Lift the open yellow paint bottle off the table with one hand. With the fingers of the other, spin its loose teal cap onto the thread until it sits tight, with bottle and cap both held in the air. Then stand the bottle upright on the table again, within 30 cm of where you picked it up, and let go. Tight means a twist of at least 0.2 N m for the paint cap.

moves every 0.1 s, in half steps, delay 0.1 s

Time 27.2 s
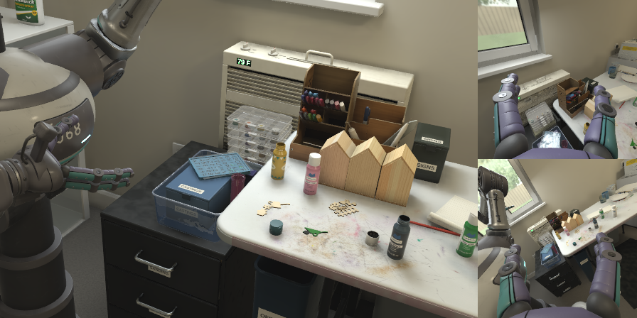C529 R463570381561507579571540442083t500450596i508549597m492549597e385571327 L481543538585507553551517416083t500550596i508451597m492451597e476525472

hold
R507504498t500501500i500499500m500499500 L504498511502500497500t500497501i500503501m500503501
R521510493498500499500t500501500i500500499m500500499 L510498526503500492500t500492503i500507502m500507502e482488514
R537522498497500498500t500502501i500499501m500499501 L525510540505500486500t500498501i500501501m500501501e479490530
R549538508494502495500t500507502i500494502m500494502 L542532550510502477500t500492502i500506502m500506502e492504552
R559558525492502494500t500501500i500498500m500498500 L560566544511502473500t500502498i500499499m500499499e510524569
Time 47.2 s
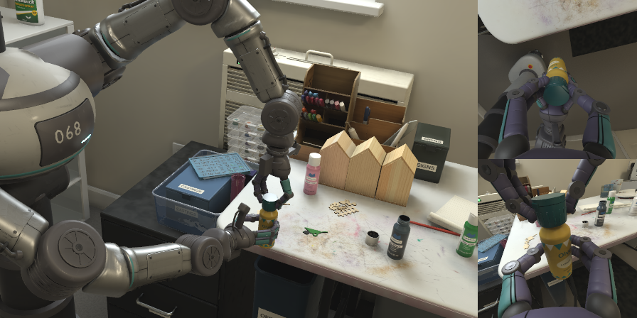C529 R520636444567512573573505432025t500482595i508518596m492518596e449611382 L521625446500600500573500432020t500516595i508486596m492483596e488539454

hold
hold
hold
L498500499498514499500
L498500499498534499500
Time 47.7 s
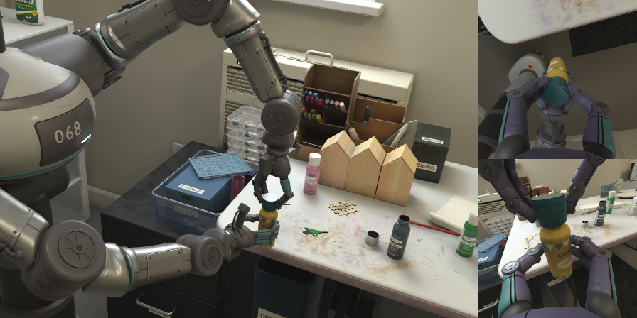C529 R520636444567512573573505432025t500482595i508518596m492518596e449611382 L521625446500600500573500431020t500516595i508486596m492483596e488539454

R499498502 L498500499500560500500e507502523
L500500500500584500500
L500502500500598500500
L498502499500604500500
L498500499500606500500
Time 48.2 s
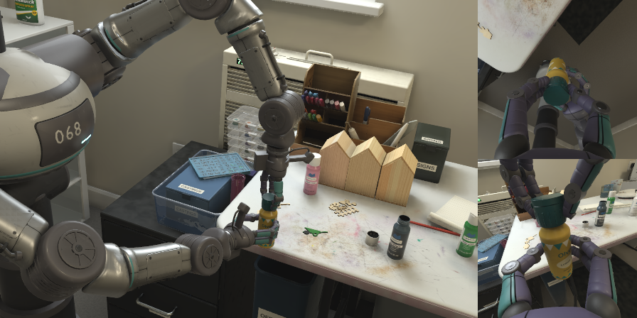C529 R519636445567512573573504432025t500481595i508518596m492518596e449611382 L521625446500600500504500400020t500516595i508486596m492483596e490539461

L497500500500606500500
L497502500500606500500e510510536
L497502500500606500500
L499500502500606500500
L499500502500606500500
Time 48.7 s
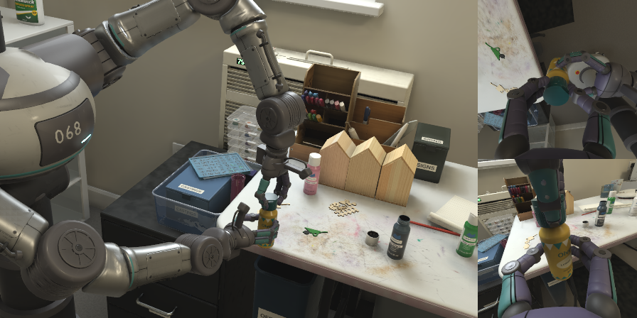C529 R519636445567512573573504432025t500481595i508518596m492518596e449611382 L521626445500600500425500433020t500516595i508486596m492483596e492541468

L499502502500606500500
L499502502500606500500e507518533
L499500502500606500500
L499500502500604500500
L499500502500606500500
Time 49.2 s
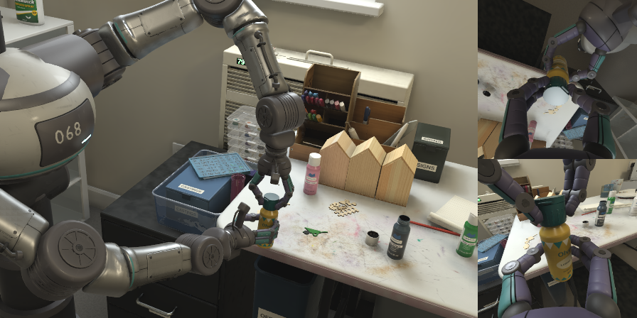C529 R520636445567512573573505432025t500482595i508518597m492518596e450611382 L521626446500600500405500533020t500516595i508486596m492483596e494545477

L499502502500606500500
L499502502500606500500e504518524
L500500503500606500500
L502500501501606498500
L502502501501606498500
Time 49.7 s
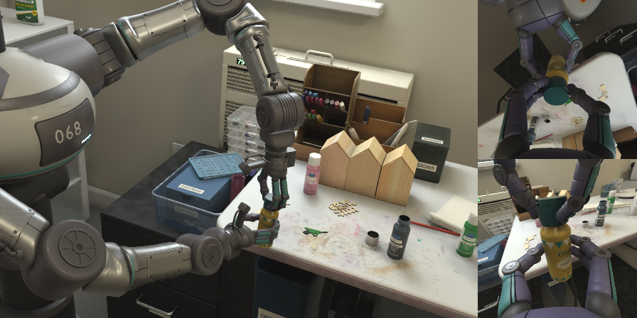C529 R520636445567512573573505432025t500482595i508518597m492518596e450611382 L521626446500600499464500593020t500516595i508486596m492483596e495549482

Rt500532479i500471485 L500502500500606500500e503518515
L502500501500606500500
L502500501501606498500
L501500498501606498500e503516510
L501502498503606500500
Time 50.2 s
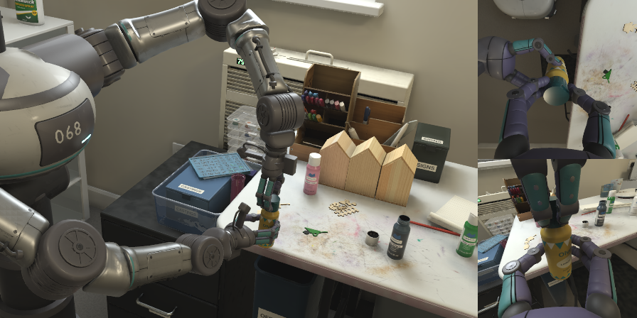C529 R520636445567512573573505432025t500482595i508519597m492518596e450611382 L521626446500600500557500582020t500516595i508486596m492483596e495552485

L503500500500606500500
L501500498500608500500
L501500498500608500500
L501500498501606498500e502514507
L501502498501606498500
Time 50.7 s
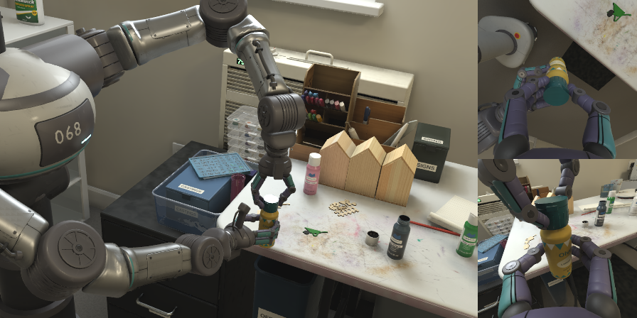C529 R520636444567512573573505432025t500482595i508519597m492518596e449611382 L521626446500600500600500499020t500516595i508486596m492483596e495556487

L501502498500604500500
L500500497500600500500
L498500499498586499500
L498500499498570499500
L498502499500548500500e501510506
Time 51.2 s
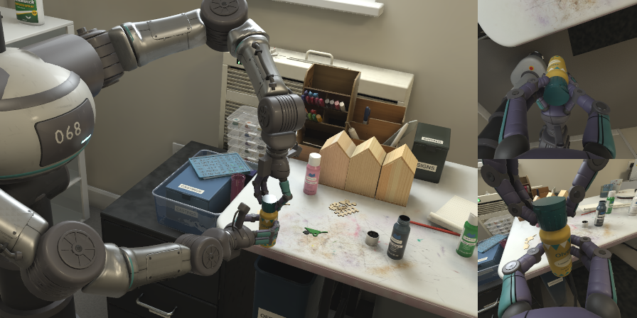C529 R520636445567512573573505432024t500482595i508518596m492517596e449611382 L521626446500600500561500421020t500516595i508486596m492483596e496558488

L496502495500532500500e504546518
L501500498500516500500e501560528
L502500504
hold
hold
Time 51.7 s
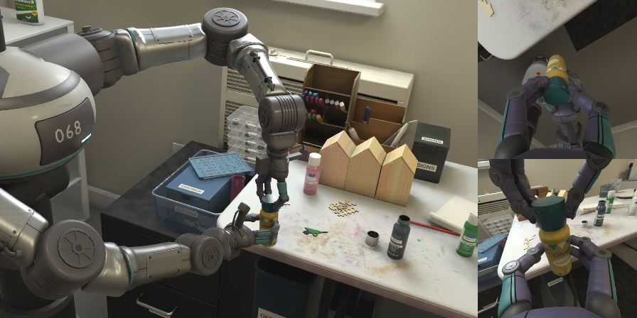C529 R520636445568512573573505431024t500481595i508517596m492517595e449611382 L521626446500600500549500413020t500516595i508486596m492483596e496566492

hold
hold
hold
hold
Rt500519492i500485495m500486495
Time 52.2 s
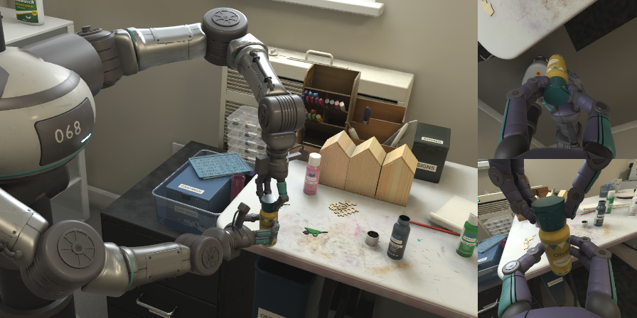C529 R520636444568512573573505431024t500481595i508517596m492517595e449611382 L521626446500600500550500413020t500516595i508486596m492483596e496566492

Rt500501500i500499500m500499500
Rt500499500i500501500m500501500
hold
Rt500500499
Ri500501500m500500501
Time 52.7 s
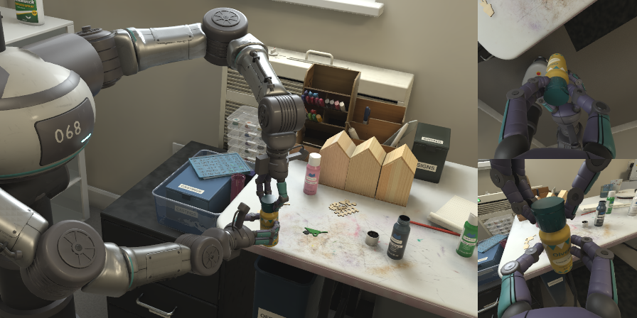C529 R520636444567512573573505432029t500479596i508519596m492519596e449611382 L521626446500600500549500413019t500516595i508486596m492483596e496566492

Rt500496500i500504500m500504500
Rt500494501i500507501m500506501
Rt500493501m500507501
Rt500497500i500503500m500504500
Ri500501500m500502500
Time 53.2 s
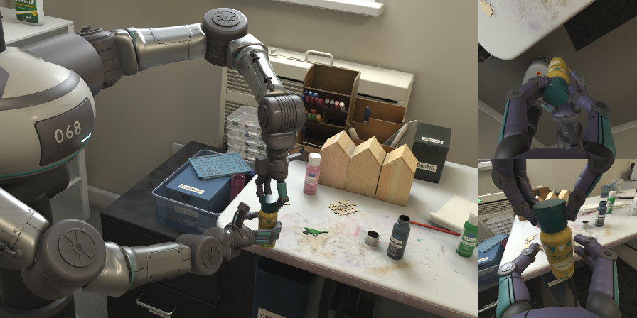C529 R520636445567512573573505432041t500473596i508525597m492525597e449611382 L521626446500600500549500413019t500516595i508487596m492483596e496566492

Rt500501500
R496500495t500498500i500503500m500502500
R490500487
R477500474t500497500i500504500m500503500 L502500504500498500500t500469479i500525487m500530482
R461498459t500496500i500504500m500504500 L503500512500494500500
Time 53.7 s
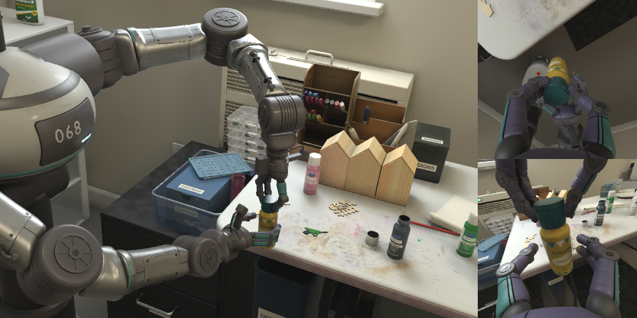C529 R517636442567512573573505432045t500471596i508528597m492528596e447612378 L521626446500600500549500413019t500516595i508487596m492483596e496566492

R452498448t500497500 L506500528500484500500
R449498445t500495500i500505500m500505500 L512502547500474500500
R457498454t500498500i500502500m500503500 L516506564500464500500
R469500468t500495500i500505500m500505500 L518508575500458500500
R484500482m500504500 L519512580500454500500
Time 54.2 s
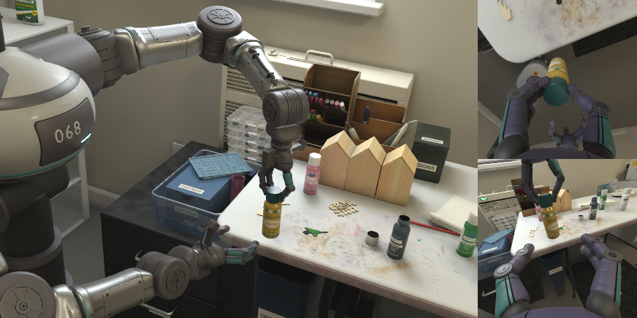C529 R507636430567512573573505432054t500467596i508532597m492533597e438617364 L524628457500600500567500426019t500516595i508487596m492483596e493567498

R493500492 L520516579500454500500
L517520572501458498500
L515524562501462498500
L512528550500468500500e488516516
L510530539500472500500e494516508
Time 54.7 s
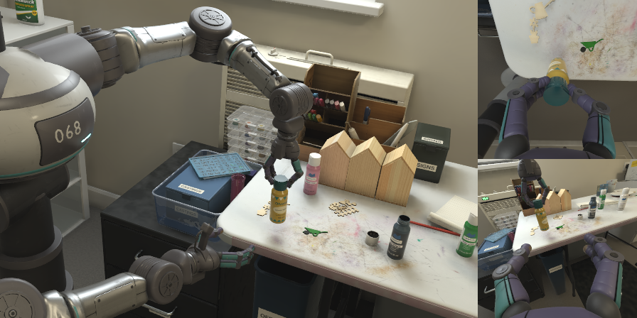C529 R505636429567512573573505432061t500463596i508536597m492536597e436617361 L529633476500600500590500456019t500516595i508487596m492483596e488569507

L506530528500478500500e500516503
L503526515500482500500
L501520508500486500500
L500514503500492500500
L500508500500496500500
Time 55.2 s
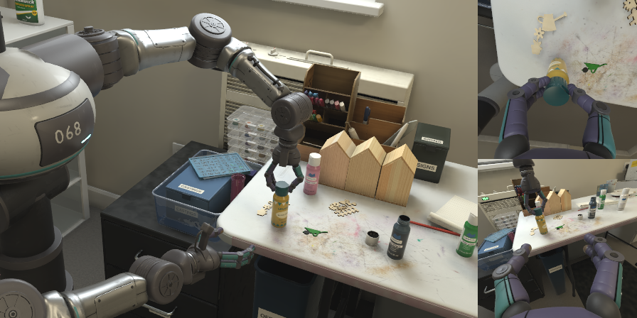C529 R505636429567512573573505432061t500463596i508536597m492536597e436617361 L530640481500600500596500473019t500516595i508487596m492483596e487573507

hold
hold
hold
hold
hold
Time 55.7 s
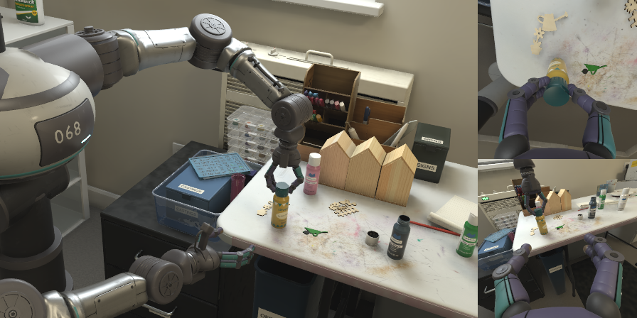C529 R505636429567512573573505432061t500463596i508536597m492536597e436617361 L531640481500600500597500474019t500516595i508487596m492483596e487573507

R501500498
hold
hold
hold
Lt500482493i500513495m500517494
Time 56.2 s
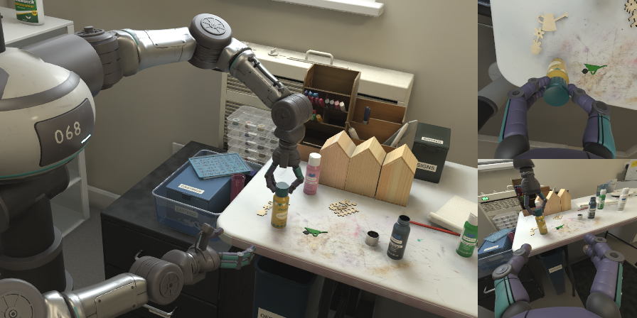C529 R505636429567512573573505432061t500463596i508536597m492536597e436617361 L531640481500600500597500474019t500516595i508487596m492483596e487573507

Lt500501500i500501500m500501500
Li500499500m500499500
hold
Lt500499500i500499500m500499500
Lt500500499i500499500m500499500
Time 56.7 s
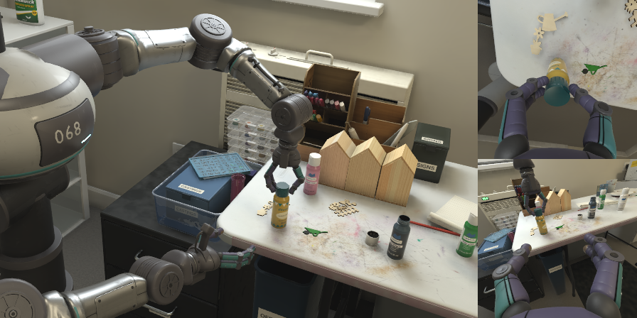C529 R505636429567512573573505432061t500463596i508536597m492536597e436617361 L531640481500600500597500474024t500519595i508485596m492481596e487573507

Lt500504500i500495500m500495500
Lt500506500i500491500m500494500
Lm500496500
Li500495500
L500494500t500503500i500497500m500498500
